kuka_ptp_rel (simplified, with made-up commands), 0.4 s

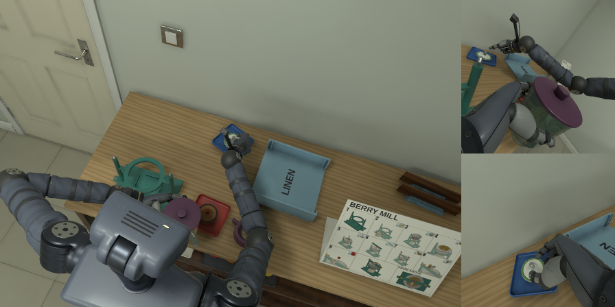R joints 47 8 -48 66 -2 -55 108, 750 -42 110, 49 50 -71, 72 -69 1, 16, tips 15 26 124, 15 69 126, 6 43 74, -10 40 66, -21 39 59. L joints 54 63 -97 124 6 11 122, 329 32 168, -42 -86 -31, -90 44 -2, 96, tips 15 10 123, 20 -110 121, 3 -109 123, -13 -106 122, -28 -104 102. Torso joints 786. Base. Camera -96 -194 1399, 51 9 -85, 31 -95 8

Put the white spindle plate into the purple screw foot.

R: PTP_REL {A1 3.19, A2 -2.50, A3 0.14, A4 -12.92, A5 3.11, A6 10.66, A7 -4.04}
R: GRIP(15.6)
L: PTP_REL {A1 0.00, A2 -0.06, A3 0.00, A4 0.07, A5 -0.01, A6 -0.15, A7 -0.01}
L: GRIP(89.9)
